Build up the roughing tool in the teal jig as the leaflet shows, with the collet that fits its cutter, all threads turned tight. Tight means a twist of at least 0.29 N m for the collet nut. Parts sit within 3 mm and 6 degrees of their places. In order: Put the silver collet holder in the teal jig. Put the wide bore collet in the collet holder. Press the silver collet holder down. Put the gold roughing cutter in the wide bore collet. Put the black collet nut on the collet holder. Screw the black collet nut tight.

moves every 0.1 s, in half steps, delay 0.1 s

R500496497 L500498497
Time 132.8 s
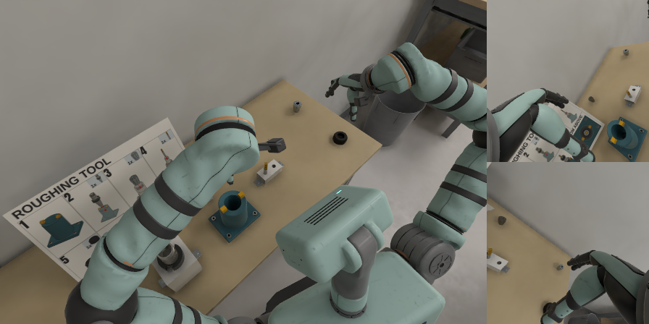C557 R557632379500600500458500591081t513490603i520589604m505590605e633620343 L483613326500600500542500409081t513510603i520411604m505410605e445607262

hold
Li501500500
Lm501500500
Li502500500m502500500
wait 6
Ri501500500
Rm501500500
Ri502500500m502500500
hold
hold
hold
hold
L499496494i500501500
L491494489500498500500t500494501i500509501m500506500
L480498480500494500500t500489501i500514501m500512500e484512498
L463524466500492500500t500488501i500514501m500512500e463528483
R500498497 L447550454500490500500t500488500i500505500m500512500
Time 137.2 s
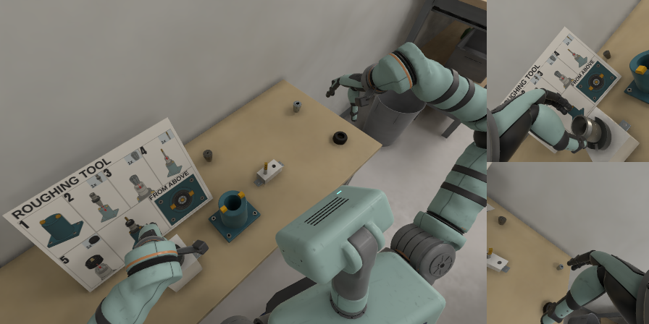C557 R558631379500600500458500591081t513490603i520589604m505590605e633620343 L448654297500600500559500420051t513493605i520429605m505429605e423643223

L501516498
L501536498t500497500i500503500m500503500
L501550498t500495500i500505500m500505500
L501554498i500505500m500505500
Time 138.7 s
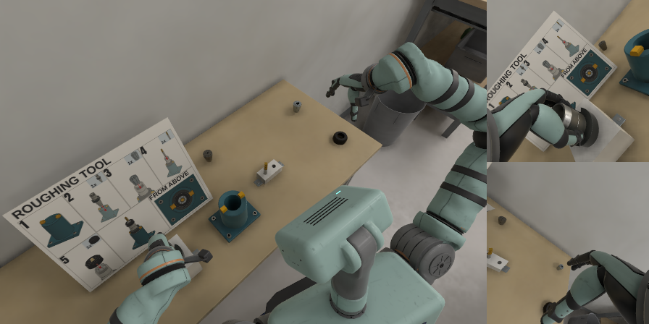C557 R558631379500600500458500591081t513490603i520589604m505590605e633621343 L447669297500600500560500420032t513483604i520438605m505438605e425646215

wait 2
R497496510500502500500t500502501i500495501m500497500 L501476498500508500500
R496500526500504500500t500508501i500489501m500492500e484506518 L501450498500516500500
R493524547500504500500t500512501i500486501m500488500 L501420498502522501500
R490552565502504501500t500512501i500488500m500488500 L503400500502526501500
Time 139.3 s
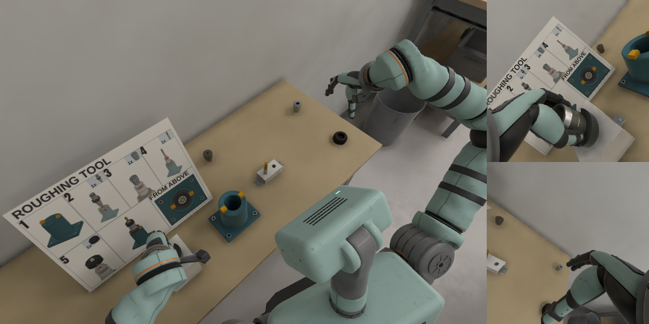C557 R556632382500600499460501592081t513491604i520583605m505586605e631621344 L447665297500600500555500417032t513483604i521439605m504438605e425645216

R490564575502506501500i500489500m500488500 L506382502500530500500
R490566579502506501500t500505499i500496500m500489500 L514382508500532500500
R487568579502506501500t500503498i500496500m500495500 L534418528499532502500
R488568578502506501500t500507499m500496500e472520529 L557456551499534502500
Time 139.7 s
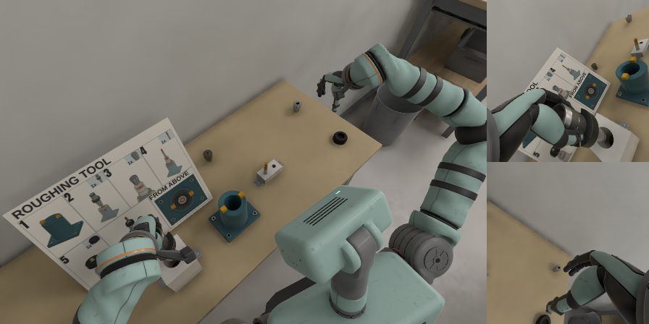C557 R554645398500600499463501593054t513504605i520570606m505571605e628626350 L448642298501600500535500406032t513483604i521440605m504438605e423641225

R490568579502506501500t500501500i500497500 L571474566500534500500e494472587
R488566578502506501500t500506500i500494499m500494499 L578480569503532500500
R488566578502506501500t500503500i500499500m500499500 L580482570503532500500
R488566578503506500500t500506500i500498500m500498500 L580482570502532501500
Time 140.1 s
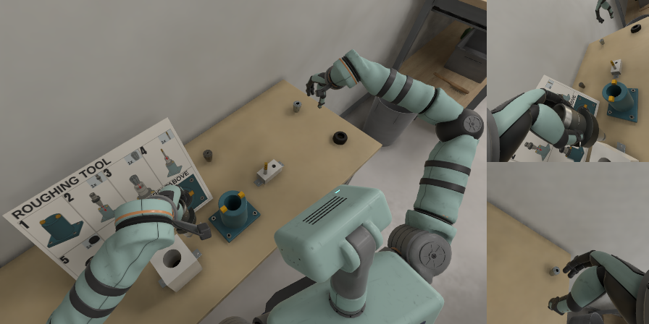C557 R550660416500600499468501595046t513508605i520566605m505567605e621630357 L462637311500600499511499401032t513483604i521440605m504438605e422635244

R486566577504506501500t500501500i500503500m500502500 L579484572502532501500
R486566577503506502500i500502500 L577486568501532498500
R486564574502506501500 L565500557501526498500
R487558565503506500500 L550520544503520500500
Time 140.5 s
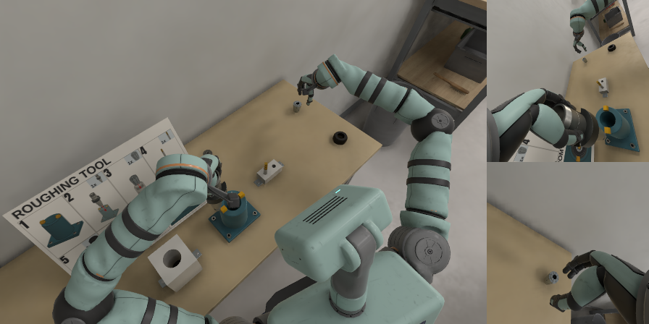C557 R547673431500600499471501596041t513512605i520566605m505566605e611638364 L477635325499600499489499401032t513483604i521440605m504438605e426631266

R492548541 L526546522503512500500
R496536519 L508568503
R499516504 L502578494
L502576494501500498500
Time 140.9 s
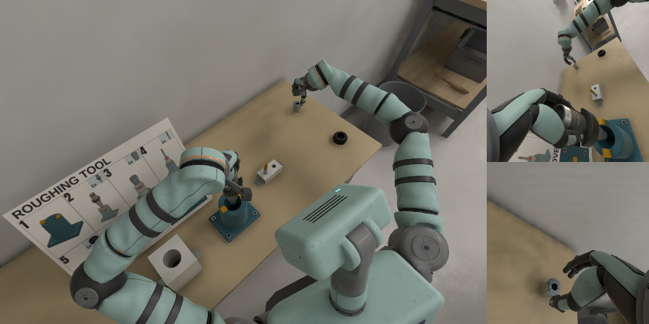C557 R545686444501600499474501597043t513512605i520567605m505567605e603645368 L485644334499600499477499403032t513483604i521440605m504438605e426636274

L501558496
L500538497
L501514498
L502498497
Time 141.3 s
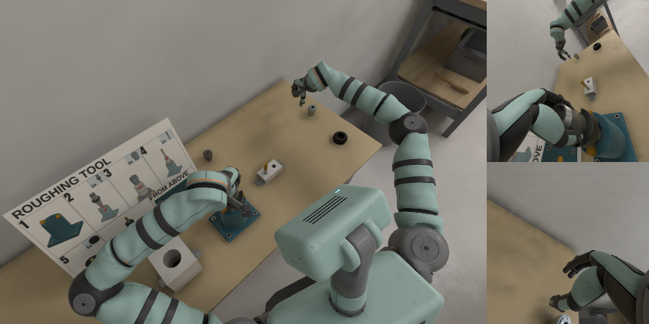C557 R545688445501600500474500597043t513512605i520567605m505567605e603645368 L485661334500600500477500403032t513483604i521440605m504438605e422644272

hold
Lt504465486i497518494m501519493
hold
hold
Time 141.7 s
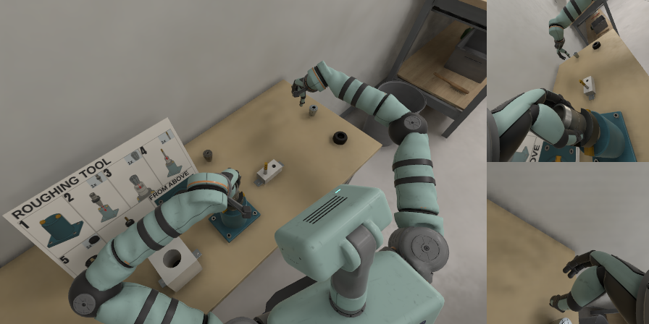C557 R545688445501600500474500597043t513512605i520567605m505567605e604645368 L485662333500600500477500403032t513483604i521440605m504438605e422644272

R513486492
R531474485
R555478476
R570492469
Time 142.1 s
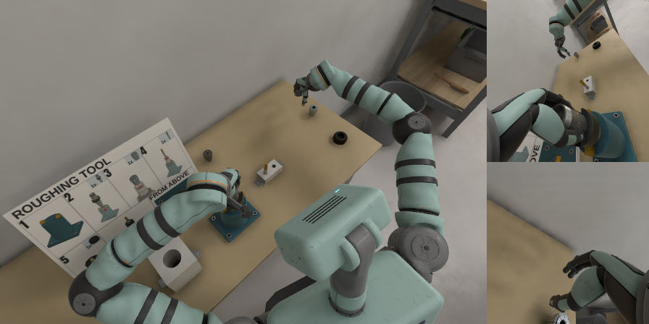C557 R548685444501600500474500597043t513512605i520567605m505567605e607644367 L485662334500600500477500403032t513483605i521440605m505438606e422644272

R558508475
R535518486
R515512493
hold
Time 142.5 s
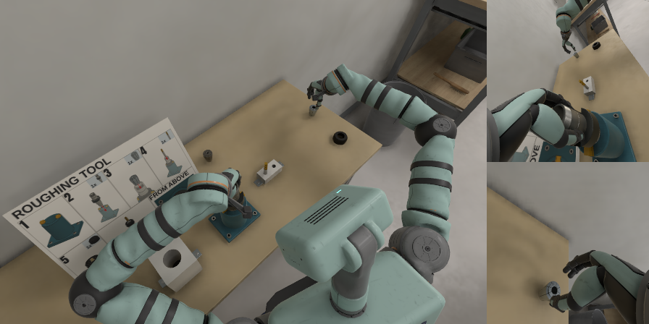C557 R559686439500600501474500597043t513512605i520567605m505567605e619644364 L486662333500600500477500403032t513483605i521440605m505438606e422644272

hold
hold
hold
hold
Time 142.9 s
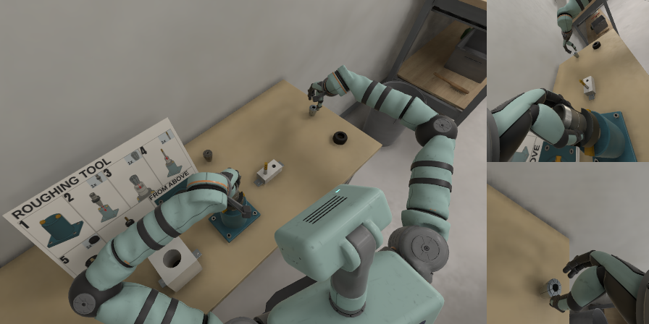C557 R560688439501600500474500597043t513512605i520567605m505567605e620644364 L485662334500600500477500403032t513483605i521440605m505438606e422644272

R500512497t500505500i500495500m500495500 L501500496500502500500
R499524494 L501508496
R501524496t500505500i500495500 L501508496
R502516497t500505500i500495500m500496500 L502506497
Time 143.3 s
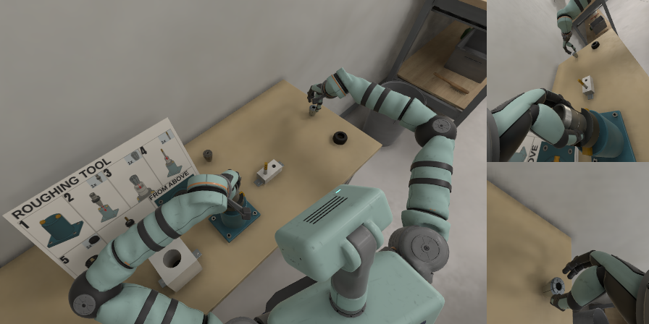C557 R559691439501600500475500597037t513515605i520564605m505564605e620645364 L485664333500600500476500403032t513483605i521440605m505438606e422645271

R501508496t500505500i500495500m500496500 L502504497
Ri500495500m500496500 L502502497
Rt500499500i500495500m500496501
Ri500499500m500496501 L500494497
